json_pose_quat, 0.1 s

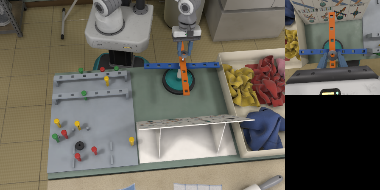R 358 397 225, 26 6 -96, 22 -98 0, 32. Camera 1157 313 1208, -50 -6 -87, -13 99 1
{"arm": {"position": [0.358, 0.397, 0.225], "rotation": [0.013, -0.984, -0.111, -0.136], "gripper": 0.032}}

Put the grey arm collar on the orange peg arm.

{"arm": {"position": [0.356, 0.399, 0.220], "rotation": [0.014, -0.984, -0.115, -0.136], "gripper": 0.000}}
